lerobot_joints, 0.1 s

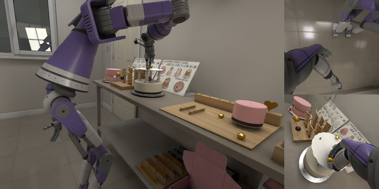R joints 129 37 -112 126 60 -50 61, 429 -8 1014, -1 0 -100, 76 65 -1, 17, tips 14 31 124, 24 63 125, 6 63 125, -10 43 55. L joints -20 18 -4 51 66 -42 -14, -192 225 534, -69 -60 -40, -40 -14 90, 96, tips 15 12 123, 21 -106 124, 4 -106 125, -13 -107 122. Torso joints 461. Base. Camera -232 -890 1079, 56 79 -24, 82 -57 6
{"right_j1.pos": 128.6, "right_j2.pos": 37.4, "right_j3.pos": -111.7, "right_j4.pos": 126.2, "right_j5.pos": 60.5, "right_j6.pos": -50.4, "right_j7.pos": 61.4, "right_grip.pos": 18, "right_thumb_x.pos": 13.9, "right_thumb_y.pos": 31.1, "right_thumb_z.pos": 123.7, "right_index_x.pos": 23.7, "right_index_y.pos": 63.1, "right_index_z.pos": 124.8, "right_middle_x.pos": 6.3, "right_middle_y.pos": 63.2, "right_middle_z.pos": 124.6, "right_ring_x.pos": -10.1, "right_ring_y.pos": 42.6, "right_ring_z.pos": 55.4, "left_j1.pos": -20.0, "left_j2.pos": 18.3, "left_j3.pos": -4.0, "left_j4.pos": 50.5, "left_j5.pos": 66.3, "left_j6.pos": -42.2, "left_j7.pos": -14.2, "left_grip.pos": 100, "left_thumb_x.pos": 15.1, "left_thumb_y.pos": 12.0, "left_thumb_z.pos": 123.1, "left_index_x.pos": 21.1, "left_index_y.pos": -105.7, "left_index_z.pos": 124.2, "left_middle_x.pos": 4.0, "left_middle_y.pos": -106.2, "left_middle_z.pos": 125.3, "left_ring_x.pos": -12.5, "left_ring_y.pos": -106.9, "left_ring_z.pos": 121.6, "t1.pos": 461.1, "forward.pos": 0.0, "left.pos": 0.0, "turn_left.pos": 0.0}

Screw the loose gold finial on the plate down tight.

{"right_j1.pos": 126.2, "right_j2.pos": 30.0, "right_j3.pos": -108.2, "right_j4.pos": 128.0, "right_j5.pos": 54.5, "right_j6.pos": -72.3, "right_j7.pos": 93.3, "right_grip.pos": 2, "right_thumb_x.pos": 16.8, "right_thumb_y.pos": 47.9, "right_thumb_z.pos": 118.7, "right_index_x.pos": 22.0, "right_index_y.pos": 54.9, "right_index_z.pos": 122.7, "right_middle_x.pos": 6.3, "right_middle_y.pos": 54.1, "right_middle_z.pos": 121.8, "right_ring_x.pos": -10.1, "right_ring_y.pos": 43.0, "right_ring_z.pos": 55.5, "left_j1.pos": -19.9, "left_j2.pos": 18.3, "left_j3.pos": -4.1, "left_j4.pos": 50.4, "left_j5.pos": 66.3, "left_j6.pos": -42.2, "left_j7.pos": -14.2, "left_grip.pos": 100, "left_thumb_x.pos": 15.1, "left_thumb_y.pos": 12.0, "left_thumb_z.pos": 123.1, "left_index_x.pos": 21.1, "left_index_y.pos": -105.7, "left_index_z.pos": 124.2, "left_middle_x.pos": 4.0, "left_middle_y.pos": -106.2, "left_middle_z.pos": 125.3, "left_ring_x.pos": -12.5, "left_ring_y.pos": -106.9, "left_ring_z.pos": 121.5, "t1.pos": 461.3, "forward.pos": 0.0, "left.pos": 0.0, "turn_left.pos": 0.0}
